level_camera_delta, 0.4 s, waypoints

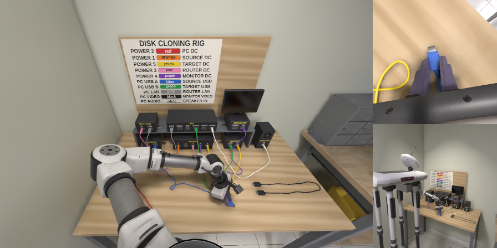R 189 658 280, 37 90 -23, -53 0 -85, 16. Base. Camera 674, 0 61 79, 100 0 0

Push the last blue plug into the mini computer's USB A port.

R457386528500452501484
